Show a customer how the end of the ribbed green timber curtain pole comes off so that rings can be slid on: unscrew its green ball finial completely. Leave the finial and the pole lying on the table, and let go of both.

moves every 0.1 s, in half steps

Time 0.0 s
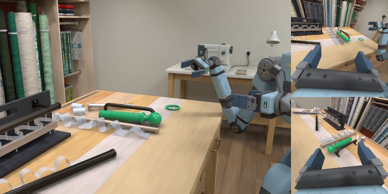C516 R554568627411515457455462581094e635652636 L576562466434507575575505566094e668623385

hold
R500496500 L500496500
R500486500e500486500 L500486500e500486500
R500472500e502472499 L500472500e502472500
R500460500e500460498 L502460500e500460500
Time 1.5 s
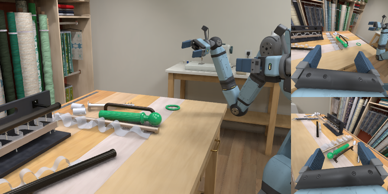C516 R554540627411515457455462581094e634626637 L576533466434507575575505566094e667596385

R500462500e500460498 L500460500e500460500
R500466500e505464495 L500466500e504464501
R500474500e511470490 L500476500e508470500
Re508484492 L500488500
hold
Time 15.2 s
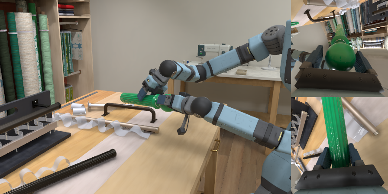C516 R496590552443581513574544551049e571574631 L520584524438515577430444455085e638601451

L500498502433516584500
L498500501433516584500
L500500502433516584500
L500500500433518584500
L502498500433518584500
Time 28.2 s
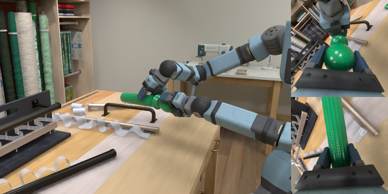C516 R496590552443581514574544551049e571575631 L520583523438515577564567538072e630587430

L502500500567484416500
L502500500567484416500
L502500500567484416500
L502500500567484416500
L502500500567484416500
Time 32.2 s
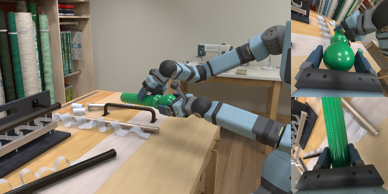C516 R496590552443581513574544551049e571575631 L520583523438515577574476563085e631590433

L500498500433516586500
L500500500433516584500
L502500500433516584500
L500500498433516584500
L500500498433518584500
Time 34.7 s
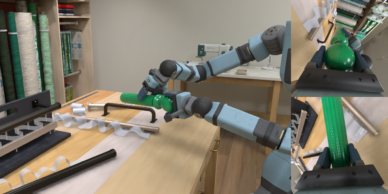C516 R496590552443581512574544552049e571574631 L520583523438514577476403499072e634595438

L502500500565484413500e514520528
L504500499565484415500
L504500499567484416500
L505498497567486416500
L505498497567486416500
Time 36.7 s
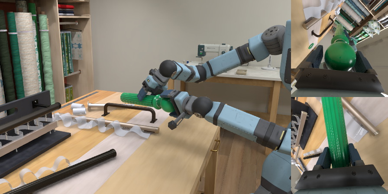C516 R496590552443581513574544551049e571575631 L520583523438515577465407490085e635597440

L500498500433516586500
L500500500433518584500
L500498500433518584500
L500500500433516584500
L502500499433516584500
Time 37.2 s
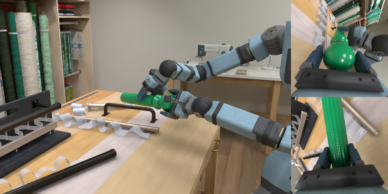C516 R496590552443581513574544551049e571575631 L520584523438515577543425550085e632591434

L502500499433516584500
L500498500433518584500
L500498500433518584500
L500500500433516584500
L502500500435516585500e499496496
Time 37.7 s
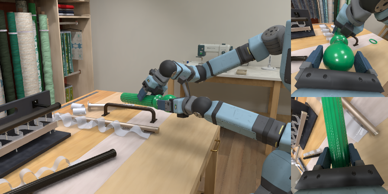C516 R496590552443581513574544551049e571575631 L520583523438515577578517560085e630588430

L502498500435518585500
L502500500433516584500
L500500500433516584500
L500500500433516584500
L500498498433516586500
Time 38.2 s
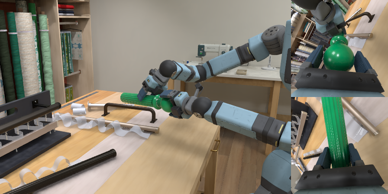C516 R496590552443581513574544551049e571575631 L520584523438515577536593511085e630586428

L502498500442514574460
L502498500491504512460
L500500500540492448460
L500500500561484421460e503506505
L500500500567482414490
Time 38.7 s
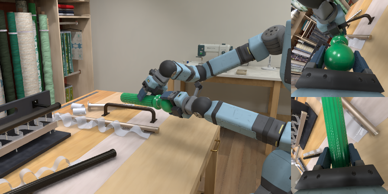C516 R496590552443581513574544551049e571575631 L520583523438515577553580527072e630586429

L502500500567484414490
L502500500567484416490
L502500500567484416500
L502500500567484416500
L502500500567484416500
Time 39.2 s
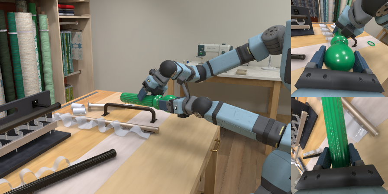C516 R496590552443581513574544552049e571574631 L520583523438515577577491563072e631589430

L502500500567484416500
L502500500567484416500
L502500500567484416500
L502500500567484416500
L502500500567484414500
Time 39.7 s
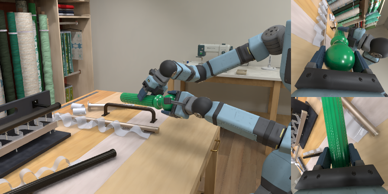C516 R496590552443581513573544552049e571574631 L520583522438515577524410536072e633592434

L501500502567484416500
L501500502567484416500
L502500500565484415500
L504500499565484415500
L504498499567484414500
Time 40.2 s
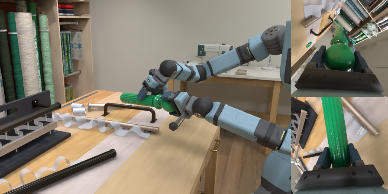C516 R496590552443581512574544552049e571574631 L521583522438515577448419473072e635596439

L504498499567484414500
L504498499567486416500
L505498497567486416500
L505498497567486416500
L505498497561486423500
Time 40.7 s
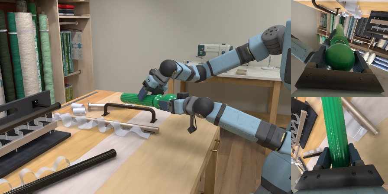C516 R496590552443582512574544551049e571575631 L521583522438515577423508436072e639601447

L505498497539492452500
L503498497515498483500
hold
hold
L502498499470508536513
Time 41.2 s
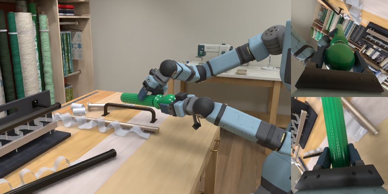C516 R496590552443581512574544551049e571575631 L521584522438515577426522436072e640603450

L502498499443516572500
L502498499433518586500
L500498500432518588500
L498498501433518586500
L500500502433516584500
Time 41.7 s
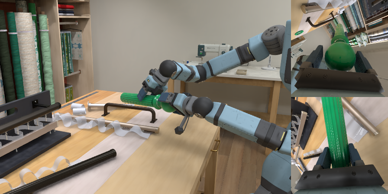C516 R496590552443581513574544551049e571575631 L521583522438515577440428466085e636598441

L500500502433516584500
L500498502433516584500
L500500500433516584500
L500500500433516584500
L500500500433516584500
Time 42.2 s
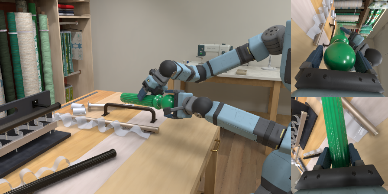C516 R496590552443581513574544551049e571575631 L521584523438515577513405529085e633593435

L502498499433518584500
L502498499433518584500
L500500500433516586500
L500498500433516586500
L502500500433516584500
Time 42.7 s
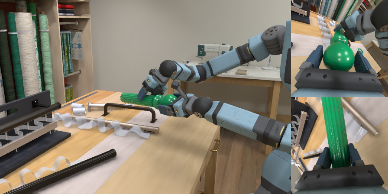C516 R496590552443581513574544551049e571575631 L521583523438515577570467563085e631589430

L502500500433516584500
L500498500433518584500
L500498500433518584500
L502500500433516584500
L502500500433516584500
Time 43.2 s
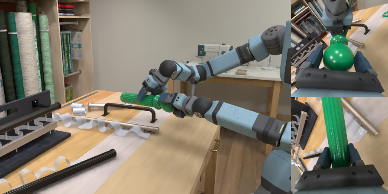C516 R496590552443581513574544551049e571575631 L521583523438515577561571535085e630586428

L500498500433516584500
L500500500433516584500e500502502
L500500498443516572460
L502500500491504512460
L500498500541490451460
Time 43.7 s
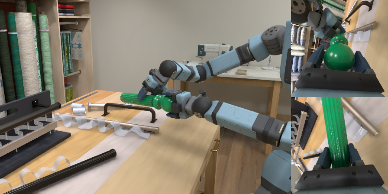C516 R496590552443581513574544551049e571575631 L521583523438515577526597502073e629586428

L502498500563484421460
L500498498567484416490
L500500500567484416490
L500500500567484416490
L502500500567482416500
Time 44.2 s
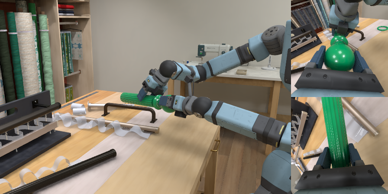C516 R496590552443581514574544551049e571575631 L520583522439515578575541552072e630587429

L502500500567482416500
L502500500567484416500
L502500500567484416500e509516515
L502500500567484416500
L502500500565484415500
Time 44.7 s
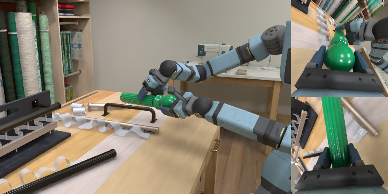C516 R496590552443581513573544552049e571574631 L521583522438514578553434554072e632590431

L502500500565484415500
L502500500567484416500
L502500500567484416500
L502500500565484413500e509518521
L502500500565484415500
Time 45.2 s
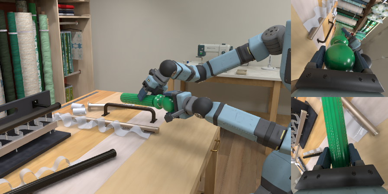C516 R496590552443581512574544552049e571574631 L521583522438514577476403499072e634594436

L504500499565484415500
L504498499565484413500
L504498499565484413500
L505500497565486415500
L505500497567486416500
